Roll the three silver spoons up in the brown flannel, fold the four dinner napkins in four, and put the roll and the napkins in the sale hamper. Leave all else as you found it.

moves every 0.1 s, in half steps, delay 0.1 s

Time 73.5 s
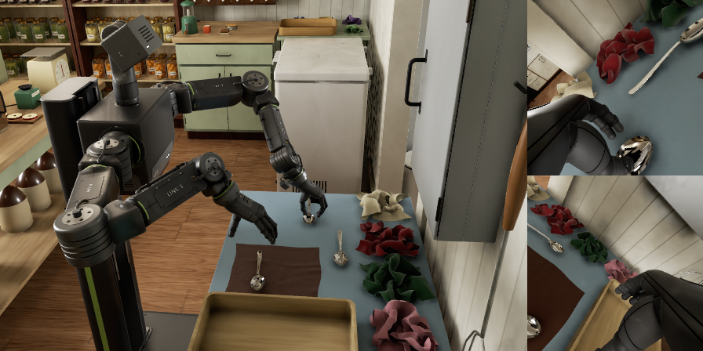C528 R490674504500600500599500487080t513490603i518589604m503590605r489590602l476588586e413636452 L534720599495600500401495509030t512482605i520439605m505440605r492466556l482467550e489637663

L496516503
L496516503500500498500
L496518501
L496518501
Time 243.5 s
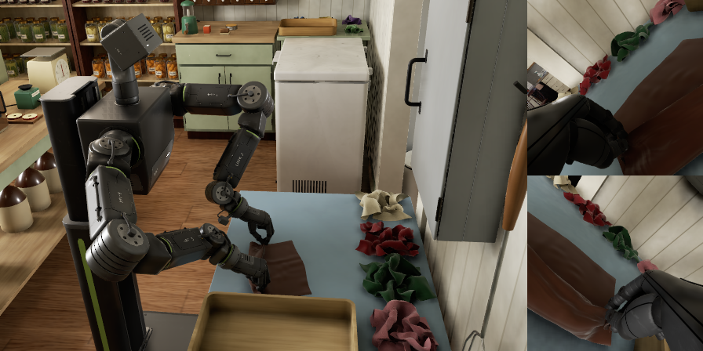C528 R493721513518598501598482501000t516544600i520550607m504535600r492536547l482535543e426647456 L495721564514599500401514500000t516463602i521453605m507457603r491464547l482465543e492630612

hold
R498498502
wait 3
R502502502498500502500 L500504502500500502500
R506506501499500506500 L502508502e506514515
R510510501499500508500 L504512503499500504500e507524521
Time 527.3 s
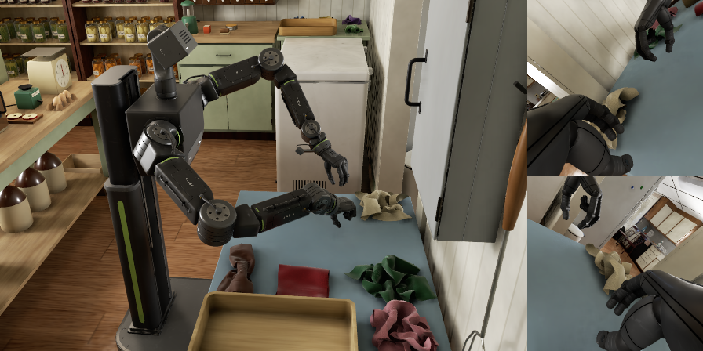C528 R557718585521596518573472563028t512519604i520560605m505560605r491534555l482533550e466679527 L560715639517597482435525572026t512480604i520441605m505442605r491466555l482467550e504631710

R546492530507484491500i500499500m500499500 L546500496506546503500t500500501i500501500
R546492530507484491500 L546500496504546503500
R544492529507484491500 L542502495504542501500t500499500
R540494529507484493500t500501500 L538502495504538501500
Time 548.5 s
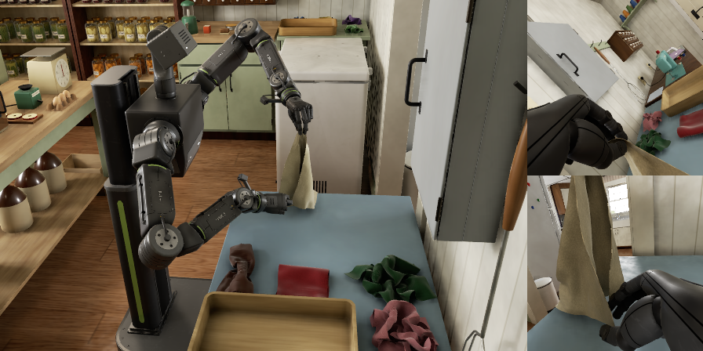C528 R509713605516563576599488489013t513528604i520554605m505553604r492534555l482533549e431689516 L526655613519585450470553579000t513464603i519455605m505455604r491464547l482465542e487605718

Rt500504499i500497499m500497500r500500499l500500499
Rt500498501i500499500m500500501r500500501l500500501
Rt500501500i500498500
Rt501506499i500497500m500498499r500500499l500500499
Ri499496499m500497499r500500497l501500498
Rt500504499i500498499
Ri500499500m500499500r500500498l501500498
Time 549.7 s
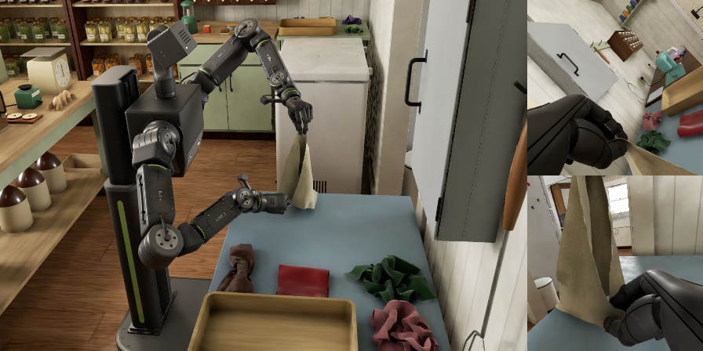C528 R509713605516563576599488489000t513536602i519547604m505548604r492534551l482533546e431689516 L526655613519585450470553579000t513464603i519455605m505455604r491464547l482465542e487605718

Rr500500498
Ri500497499r500501498
Rm500498500l500501499
hold
Rt500504499r499501499l500501499
hold
R498498500 L498498502
R499494492496498497500t500505499m500498499r500501499 L497498506
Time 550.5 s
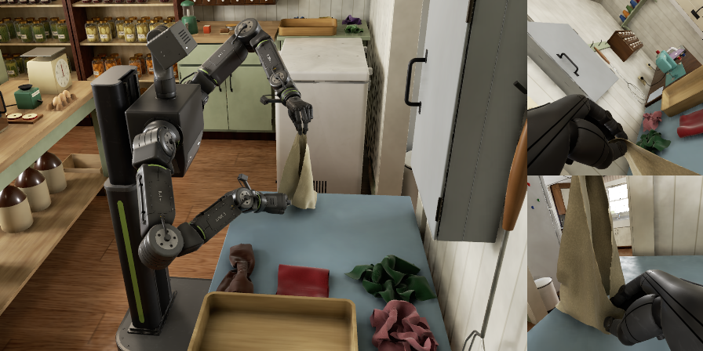C528 R509713605516563576599488489000t513536602i519546604m505547604r491535547l482535543e431689516 L526655613519585450470553579000t513464603i519455605m505455604r491464547l482465542e487605718

R498490484493496493500 L498498514
R497484476489492489500i500497499 L499498522
R496480470486490488500i499496499m500497499r500501500 L498498529
R497476464484490486500t501505498 L498500533
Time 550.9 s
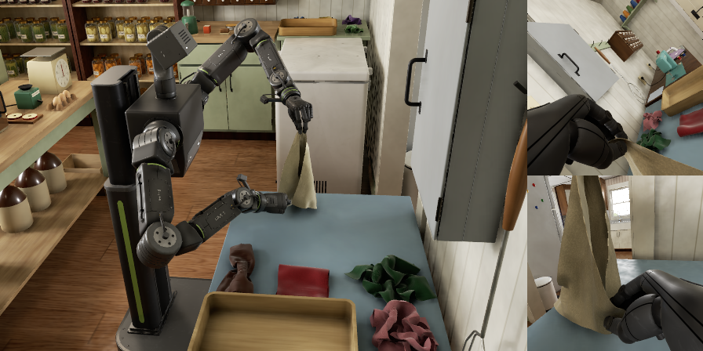C528 R509712602517565574598484492000t513537603i520547604m505547604r492536547l482535543e431687514 L526655614519585450470553579000t513464603i519455605m505455604r491464547l482465542e486606720

R497472462482488482500i499496499 L498500534
R497470462482488482500m499496498 L499498536
R497468464482488482500 L499498536
R500466468482488484500 L498498534
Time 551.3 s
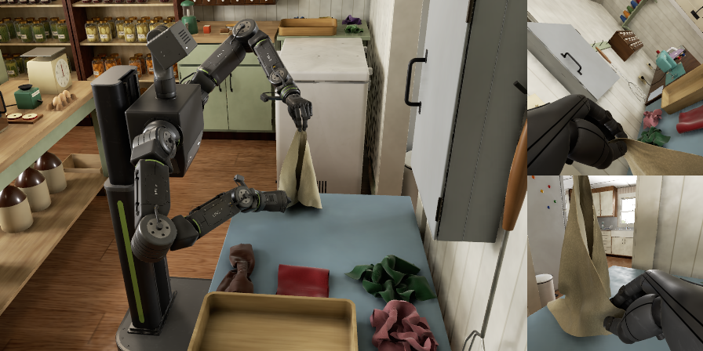C528 R509708597518571568597475500000t513537603i519546605m505546604r492536547l482535543e429679510 L526655619519585450470553579000t513464603i519455605m505455604r491464547l482465542e484607724

R500464470484488484500 L498498533
R503460473484488484500 L498500533
R503458473484488484500 L498498533
R503456475484488484500 L500498532
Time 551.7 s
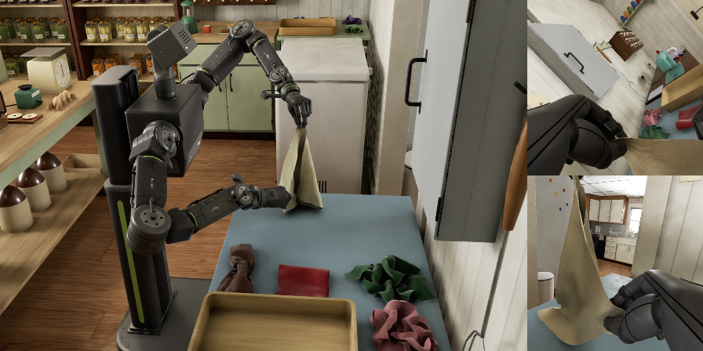C528 R509703592520575563594467508000t513537603i519546605m505546604r492536547l482535543e427671507 L526655624519585450470553579000t513464603i519455605m505455604r491464547l482465542e482608728

R505454477484490486500 L500498530
R505452479484490484500 L500498530
R506450483484490486500 L498498531
R506448487484490484500 L498498533
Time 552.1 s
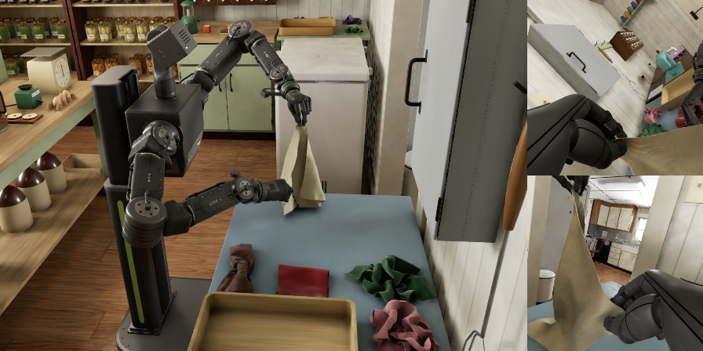C528 R510696588523578558591461517000t513537603i519546605m505546604r492536547l482535543e426664506 L527655629519585450470553579000t513464603i519455605m505455604r491464547l482465542e480610732

R509448491484488484500 L498500533
R509446493484488484500 L500498532
R509442493484488484500 L498498531
R509440495484490484500t501506498 L498498531
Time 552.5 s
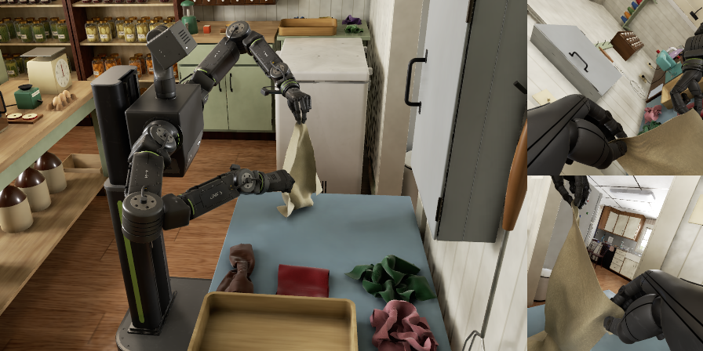C528 R512689586526581552586456526000t513537603i519546605m505546604r492536547l482535543e426660505 L527655634519585450470553579000t513464603i519455605m505455604r491464547l482465542e477611736

R509438495484490484500 L498498531
R510438497484490486500 L498498533
R512436498484488486500 L498500533
R512434502484488484500i499496499 L500500532
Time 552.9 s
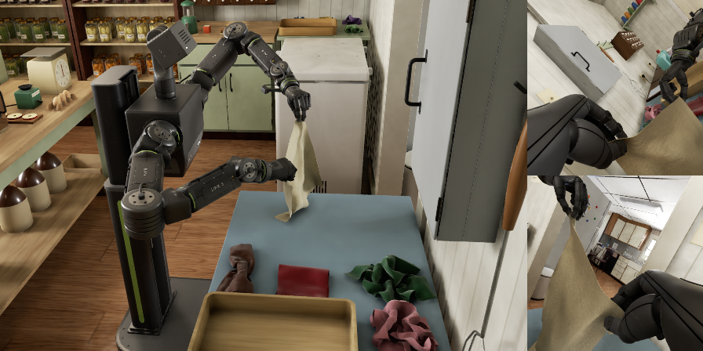C528 R513679585530583547581452534000t513537603i519546605m505546604r492536547l482535543e427658505 L527655638519585450470553579000t513464603i519455605m505455604r491464547l482465542e474613739

R515430506484488482500 L498498534
R515424510482488482500e537490505 L499498536
R516420514482486482500 L499498538
R516420518482486482500 L499498536e483520522
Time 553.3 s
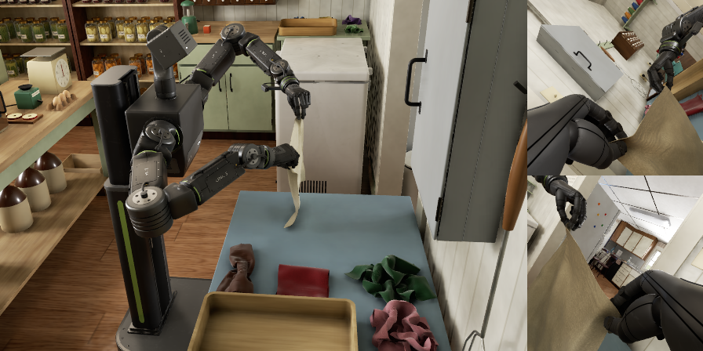C528 R516669585534584541574449544000t513537603i519547605m505546604r492536547l482535543e431657505 L527655643519585450470553579000t513464603i519455605m505455604r491464547l482465542e471614742

R517426520482488482500 L498500534e484522520
R514436518486490486500 L500500528e486522518
R510448517488492487500 L499498522e490516513
R506466511 L498498514e495512509
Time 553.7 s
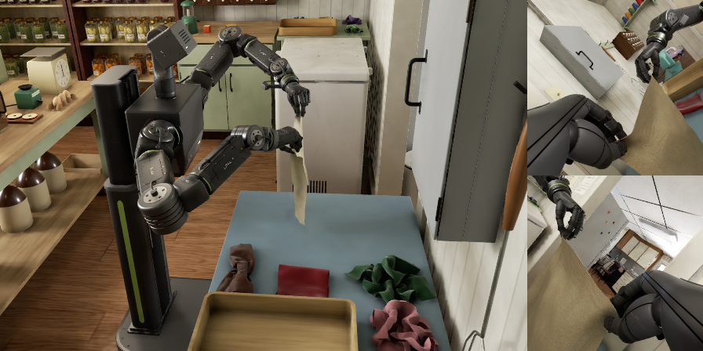C528 R519658588539585536567447553000t513537603i519547605m505546604r492536547l482535543e438656507 L527655648519585450470553579000t513464603i520454605m505455604r491464547l482465542e469617746

hold
hold
hold
hold
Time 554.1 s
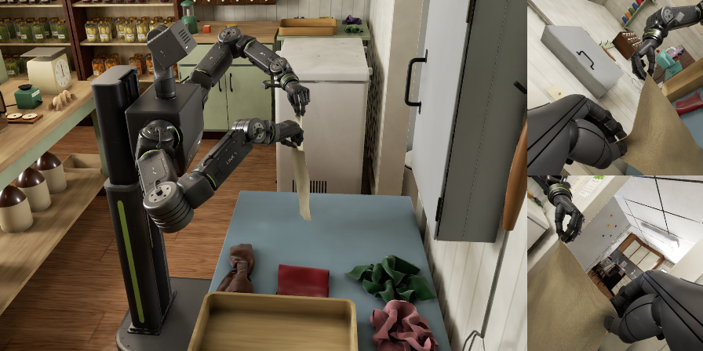C528 R520655589540585534564447555000t513537603i519547605m505546604r492536547l482535543e441655508 L527655650519585450470553579000t513464603i520454605m505455604r491464547l482465542e468619747

hold
hold
hold
hold
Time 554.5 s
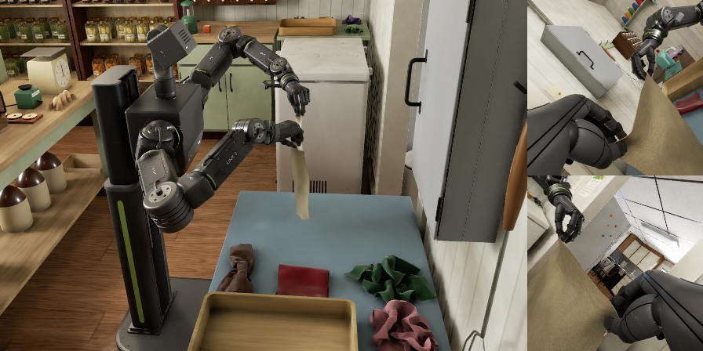C528 R520655589540585534564447555000t513537603i519547605m505546604r492536547l482535543e441655508 L527655650519585450470553579000t513464603i520454605m505455604r491464547l482465542e468619747

hold
R500506502 L500506502
R502516502 L503516504
R507528505 L509528507e515528504
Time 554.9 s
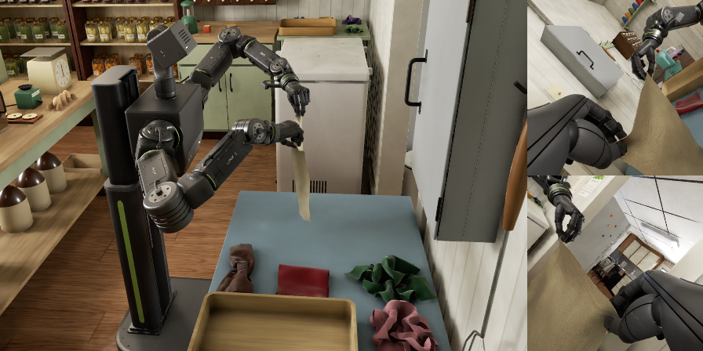C528 R520656589540585534564447555000t513537603i519547605m505546604r492536547l482535543e441656508 L527655650519585450470553579000t513464603i520454605m505455604r491464547l482465542e468619747

R511536505 L513536508502500500500e517534506
R515542506 L517542508e521542507
R519546506 L519546508e523540503
R525546503 L525546503e526534499
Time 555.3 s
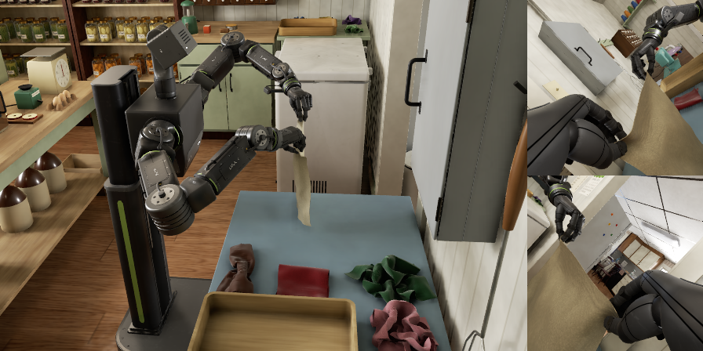C528 R522661590540585535564447555000t513537603i519547605m505546604r492536547l482535543e442657508 L529661650519585451470553580000t513464603i520454605m505455604r491464547l482465542e470623748

R532548500498500502500 L533548502502500500500
R544546496498498502500 L544548498
R554550495497498504500 L554550495504500501500
R561550492 L562550494504500501500
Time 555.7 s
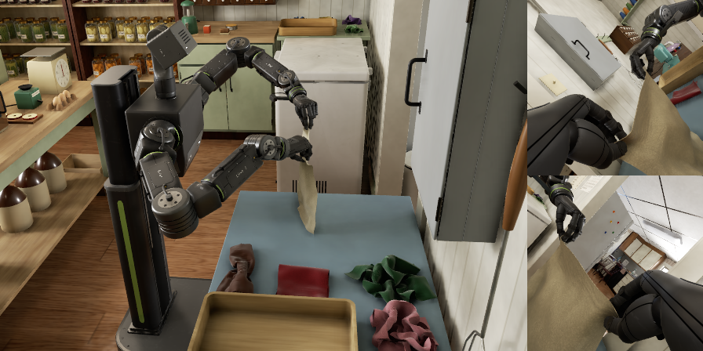C528 R527668590539585534565448556000t513537603i519547605m505546604r492536547l482535543e445661509 L535668651518585451470552580000t513464603i520454605m505455604r491464547l482465542e474628747

R563550492496498503500 L563550492504500501500
R561548492496498503500 L561548492504500501500
R559548492496498503500e539516521 L559548492
R560546494496498503500 L560546494504500499500
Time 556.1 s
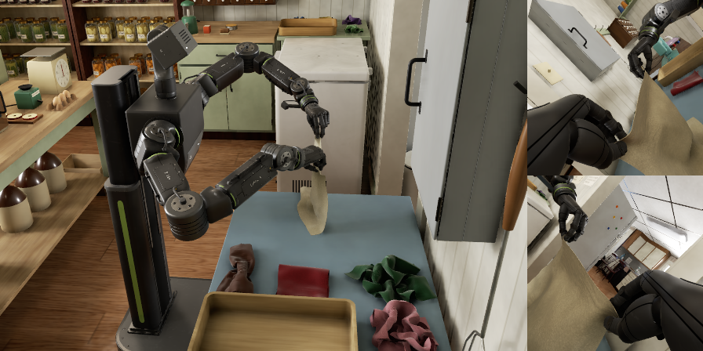C528 R537676589537587533565450558000t513537603i519547605m505546604r492536547l482535543e450664512 L544676649517587454470549581000t513464603i520454605m505455604r491464547l482465542e482632743

R558546494 L560546494504500499500
R558546494498498502500 L558546494504502499500
R558546492 L558546494
R556544493498500502500 L556544495502502500500
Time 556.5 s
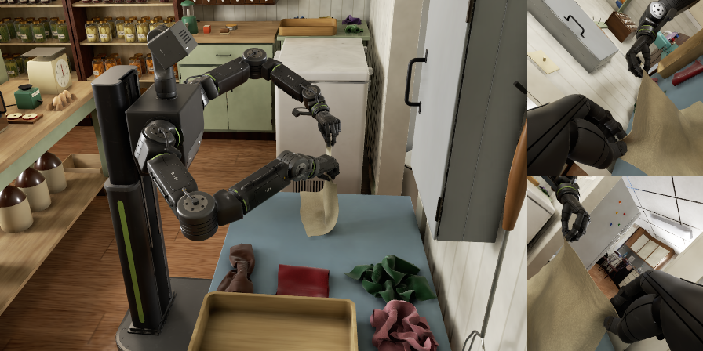C528 R546684588535588533565452559000t513537603i519547605m505546604r492536547l482535543e456667515 L554684648516588455470548583000t513464603i520454605m505455604r491464547l482465542e489637738

R556544493498500502500 L556544495502500500500
R554544495496500503500 L554546493504500499500
R556546493 L554546495504500501500
R556548493496498501500 L556548493
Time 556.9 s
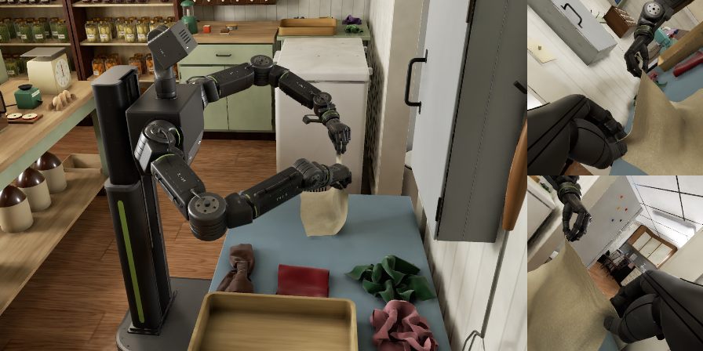C528 R555691587534588532565453560000t513537603i519547606m505546604r492536547l482535543e462670520 L563691647516589456471547584000t513464603i520454605m505455604r491464547l482465542e495642732

R556550493 L556550493502502500500
R556550493498498500500 L558550492502502500500
R554548495 L556550495504502499500
R552544493498500502500 L550544495
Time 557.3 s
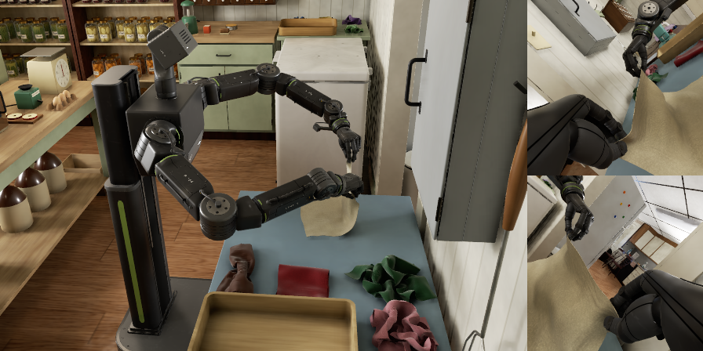C528 R564699586533589531565455561000t513537603i519547606m505546604r492536547l482535543e467674525 L571698646514589457471545584000t513464603i520454605m505455604r491464547l482465542e500648725

R546540494 L544540494
R536532495 L536532495502500500500
R526526497498500500500 L528526496
R516514498
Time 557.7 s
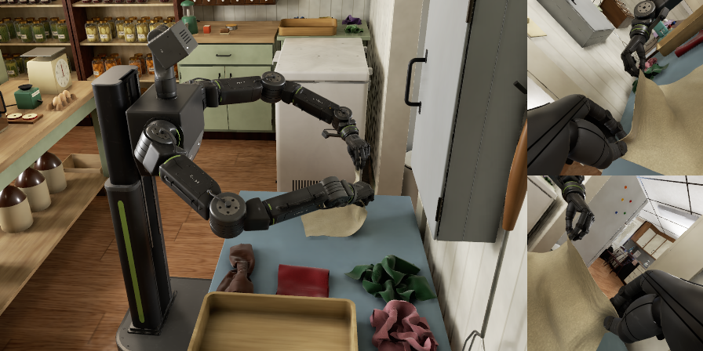C528 R571705585532590531565456561000t513537603i519548606m505546604r492536547l482535543e473677532 L579705646514590458472544585000t513464603i520454605m505455604r491464547l482465542e504654717

hold
hold
hold
hold
R499500504 L501500504
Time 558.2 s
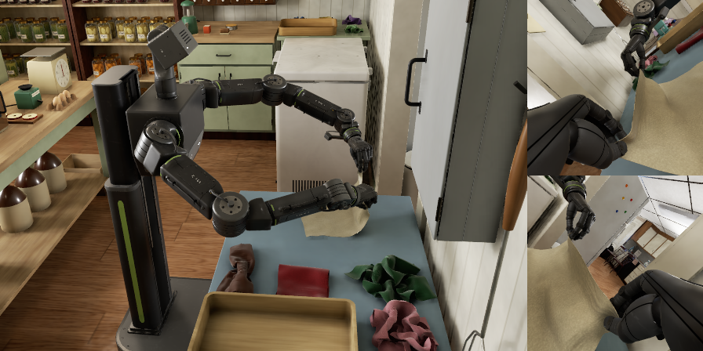C528 R573706585532590530565456562000t513537603i519547606m505546604r492536547l482535543e474678534 L580706645514590459472544585000t513464603i520454605m505455604r491464547l482465542e505656714

R499500508 L503500510
R500502514 L506502515
R501502520 L507502519
R499502524 L507504523
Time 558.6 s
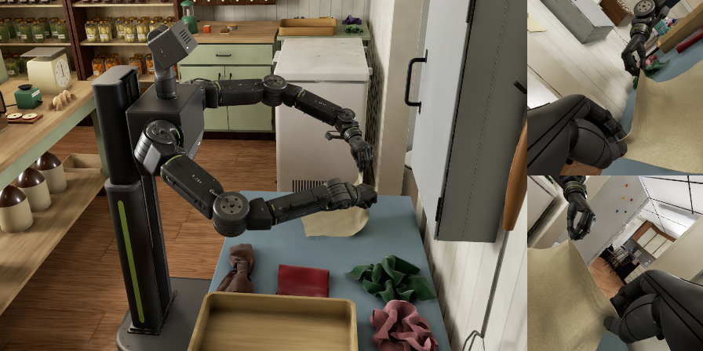C528 R573707586532590530565456562000t513537603i519547606m505546604r492536547l482535543e474678535 L581707647514590459472544585000t513464603i520454605m505455604r491464547l482465542e505656713

R499502526e511494511 L509504525
R499502524e511494511 L509504525
R499502524 L509504523
R499502520 L507502519
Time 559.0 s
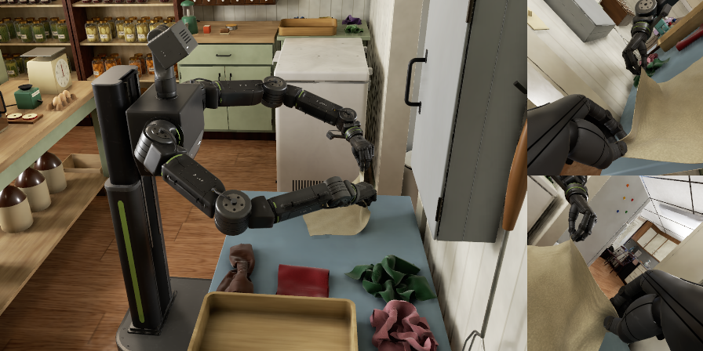C528 R574707590532590530565456562000t513537603i519547606m505546604r492536547l482535543e476678536 L583707650514590459472544585000t513464603i520454605m505455604r491464547l482465542e505657713

R498502516 L504502516
hold
hold
R498498502
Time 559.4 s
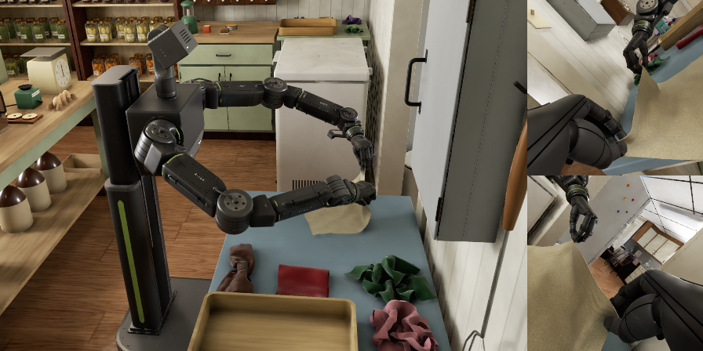C528 R574708592532590530565456562000t513537603i519547606m505546604r492536547l482535543e476678537 L584708652514590459472544585000t513464603i520454605m505455604r491464547l482465542e506658712

L498498500
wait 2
R496494497500498500500 L492494499500498500500
R495488493 L483488496500496500500
R493482491500496500500 L471482494500494500500
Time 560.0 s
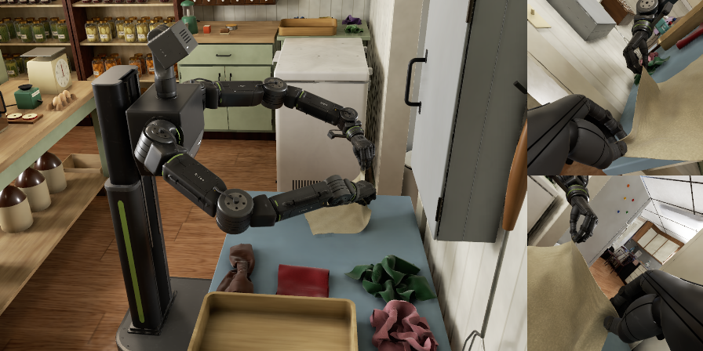C528 R574708592532590530565456562000t513537603i519547606m505546604r492536547l482535543e477678537 L584708652514590459471544585000t513464603i520454605m505455604r491464547l482465542e506658712

R491478489500496498500 L463478493500492500500
R490476487500494498500 L454476490498492498500
R488476485502494498500 L448476491498492500500
R488478485502494500500 L446476489498494498500
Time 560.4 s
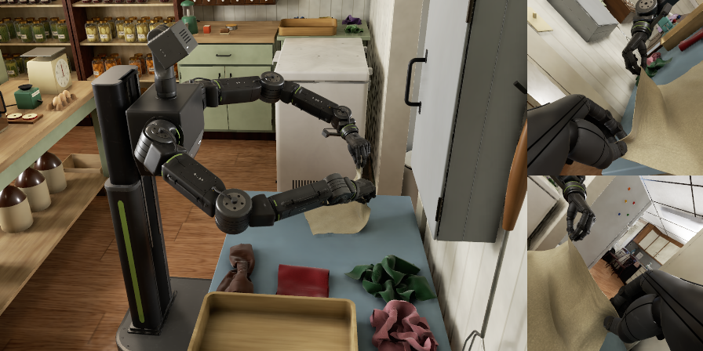C528 R573705591532590531563456564000t513537603i519547606m505546604r492536547l482535543e476677536 L579705651516590459468544584000t513464603i520454605m505455604r491464547l482465542e503654719

R484480486502494498500 L444478491498494500500
R478482487502492498500 L442482491498496498500
R470484488502492498500 L443484493496496499500
R461486491502492498500 L439486494
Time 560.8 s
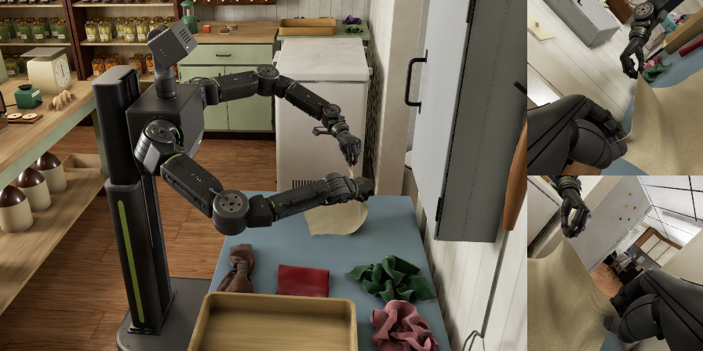C528 R571702589531589533561455565000t513537603i519547606m505546604r492536547l482535543e475677534 L571702650518589459466545582000t513464603i520454605m505455604r491464547l482465542e499650726

R451486494504492497500 L437488494496498499500
R443488495504490497500 L433488495496498499500
R439492496504490497500 L431492497
R439500496504490497500 L431500497496500499500
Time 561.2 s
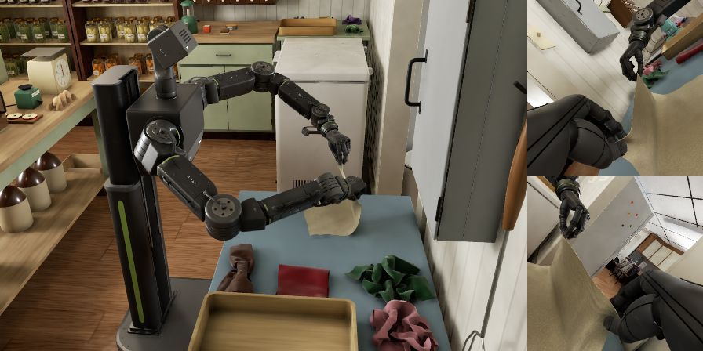C528 R564700588531588535557453567000t513537603i519547606m505546604r492536547l482535543e470677529 L562700649520588457465547581000t513464603i520454605m505455604r491464547l482465542e495648733

R439508496504490497500 L429508495496500499500
R439522494504490497500 L429522495496500499500
R439532494504490497500 L427530495496500499500
R443538493506490497500e459518479 L431536495496502499500
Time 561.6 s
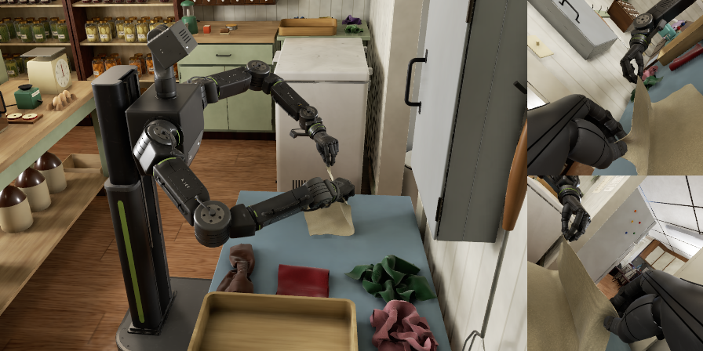C528 R555702587531587538553451569000t513537603i519547606m505546604r492536547l482535543e463679525 L551702648521587455465549579000t513464603i520454605m505455604r491464547l482465542e490649738

R447542495504490497500e461518483 L437540494496502499500
R453544494504492499500e466520488 L445544497
R457546496502492500500 L453546498
R461550495502492500500 L457550498498500500500
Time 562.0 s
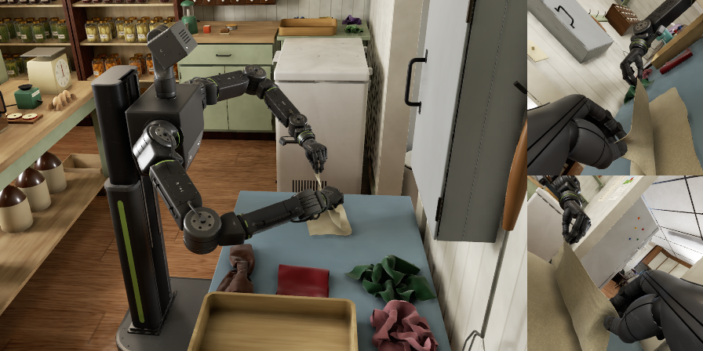C528 R547708587530586542549449570000t513537603i519547606m505546604r492536547l482535543e457682522 L542708647521586453465551579000t513464603i520454605m505455604r491464547l482465542e486654742

R463552497502492498500 L461552497
R465552496502492498500 L466554498498500500500
R469550498502492500500 L470550500498500498500
R475544497 L476544499
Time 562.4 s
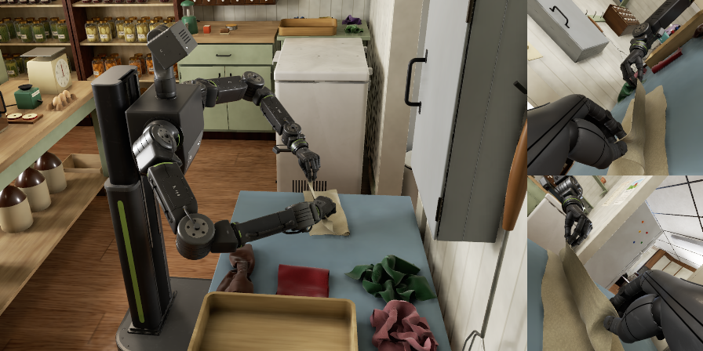C528 R542716586529585544546448572000t513537603i519547606m505546604r492536547l482535543e452686521 L536716647521586453465552578000t514464603i520454605m505455604r491464547l482465542e484661743

R482536498502494500500 L482534500
R488522498 L488522500
hold
L496504501
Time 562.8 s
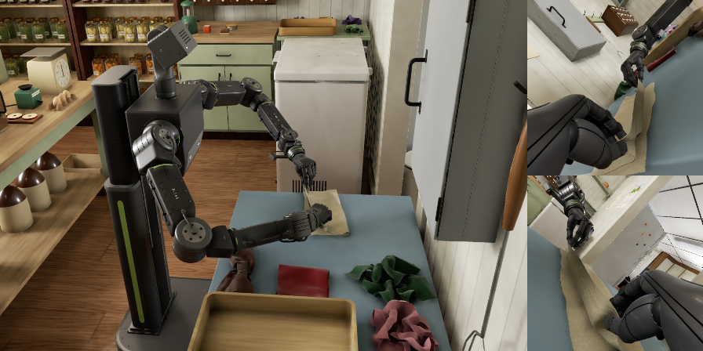C528 R539722586527585545544447573000t513537603i519547606m505546604r492536547l482535543e450689522 L534722646522585452466553578000t514464603i520454605m505455604r491464547l482465542e481667744

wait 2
Ri499494498
R500496500 L500498500
R504484499498500500500 L510484499
R510468499496502501500 L522468499502502502500
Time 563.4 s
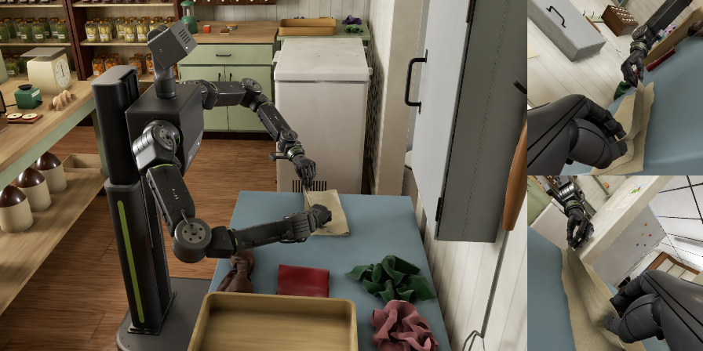C528 R539722586527585545544447573000t513537603i519548606m505546604r492536547l482535543e450690522 L534722646522585452466553578000t514464603i520454605m505455604r491464547l482465542e481668744

R520450497496504503500 L536450497
R528436496496504503500 L548438498504504503500
R536432495496506503500e536462497 L556432497
R540430497496506503500 L562432498
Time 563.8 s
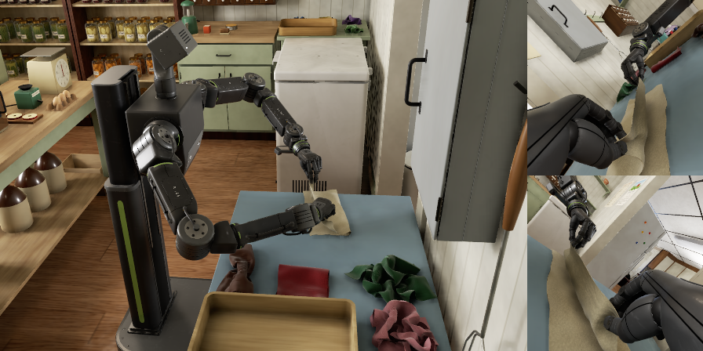C528 R542715585527586543546449573000t513537603i519547606m505546604r492536547l482535543e452687522 L539715646520586453466551579000t514464603i520454605m505455604r491464547l482465542e485662742

R546436498498508502500 L563436500502502500500
R550438499500508500500 L564440500502502500500
R559446500500512500500 L567444501
R564450500500514500500 L569448501502502500500
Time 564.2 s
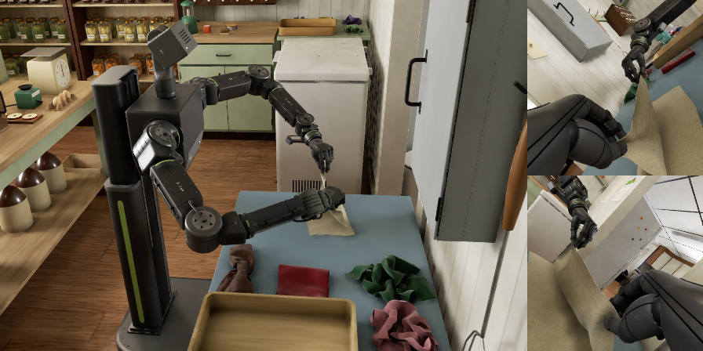C528 R549706585528587541549450572000t513537603i519547606m505546604r492536547l482535543e458682522 L549706646519586453467550580000t514464603i520454605m505455604r491464547l482465542e490654739

R569458501500514500500 L567458501500502500500
R569468501500514498500 L567468501500502500500
R569484501500514498500 L567484501
R567498501500512498500 L567498501
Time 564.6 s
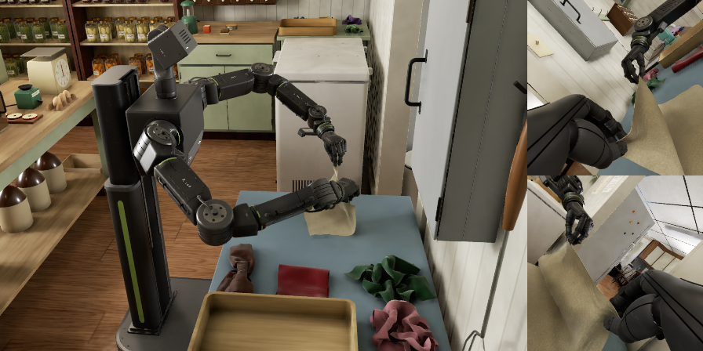C528 R560700585530587539554450568000t513537603i519547606m505546604r492536547l482535543e465679526 L560700646518587453468550580000t514464603i520454605m505455604r491464547l482465542e494650734

R567512501500512500500 L567512501500502498500
R563520502500510500500 L565522502
R553524501500510500500 L555526501
R538524501 L540524501500502500500
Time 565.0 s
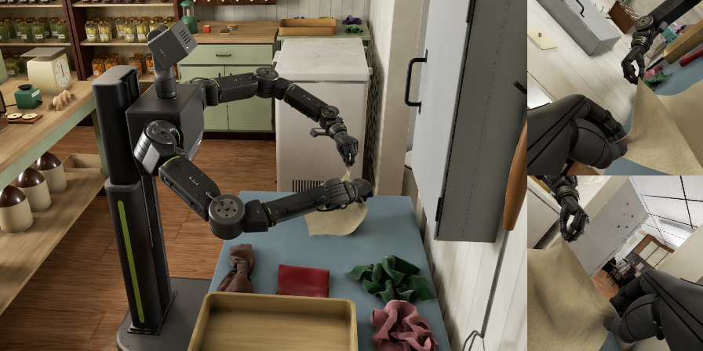C528 R571701585532587537558451565000t513537603i519547606m505546604r492536547l482535543e472679532 L570701646517587453469550581000t514464603i520454605m505455604r491464547l482465542e499653727

R516518500500502498500e514500518 L516518500500504500500
R492512499500496498500e500502502 L492512501
R470506500500490498500 L468508500500506498500
R451504498500486500500 L450504501500508498500
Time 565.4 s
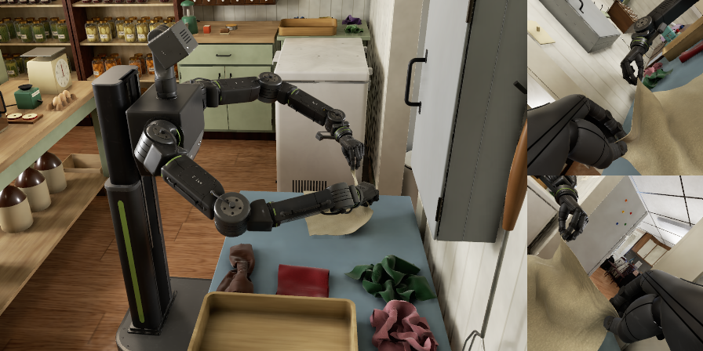C528 R573705585533587537558450564000t513537603i519547606m505546604r492536547l482535543e475679536 L573705646516587453470550581000t514464603i520454605m505455604r491464547l482465542e501656723

R441504498500482500500 L442504502500510500500
R437506498500480500500 L437506500500510500500
R439512498500478500500 L439512500500510500500
R441518500500480500500 L441518500500510500500
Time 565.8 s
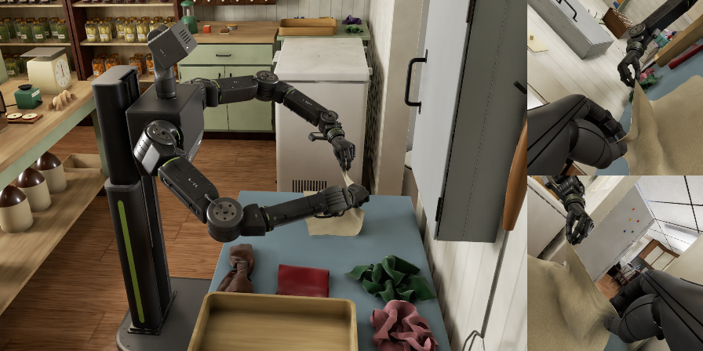C528 R565705585530587540552450569000t513537603i519547606m505546604r492536547l482535543e471681532 L565706646515586452474550582000t514464603i520454605m505455604r491464547l482465542e498656728

R445526499500480500500 L446526501500512500500
R447534499500480500500 L448532501500512500500
R451538498500482500500 L450538501500512500500
R451540498500482500500 L452540500500512502500
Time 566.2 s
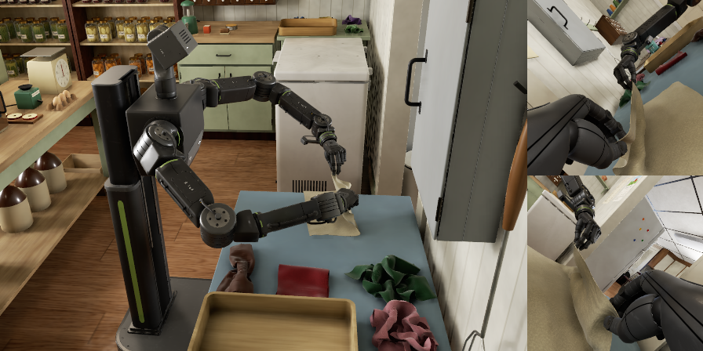C528 R557710585526587542545450574000t513537603i519547606m505546604r492536547l482535543e466684530 L557710646512586451479550584000t514464603i520454605m505455604r491464547l482465542e495657731

R453540498500484500500 L456538502500512500500
R455536498500484500500 L458536501502510500500
R459536497500484500500 L460534501502510500500
R462534499500484502500 L462534501500510500500
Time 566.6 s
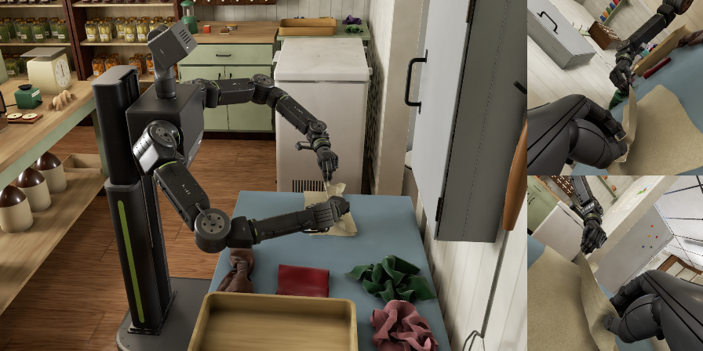C528 R550716585523587544538450578000t513537603i520548606m505546604r492536547l482535543e462687529 L550716646509586451484550585000t514464603i520453605m505455604r491464547l482465542e494661733

R464532499500486502500 L464532501500510500500
R466530498500488500500 L466532500500508500500
R469528498500488500500e492506499 L470528500500508500500
R471526498500488500500 L472526502500508500500
